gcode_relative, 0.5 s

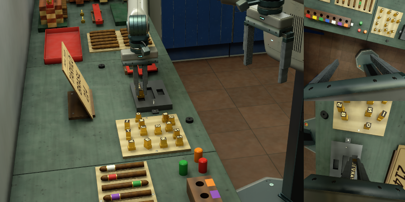R 558 -284 55, 0 0 -100, 93 -37 0, 17. L 460 249 325, 0 0 -100, 0 -100 0, 128. Base. Camera 1361 1184 921, -44 -76 -48, -86 51 -3

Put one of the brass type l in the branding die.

T1 G91 G1 X-0.2 Y-1.1 Z-9.8 A0.0 B0.0 C0.0 S0.1
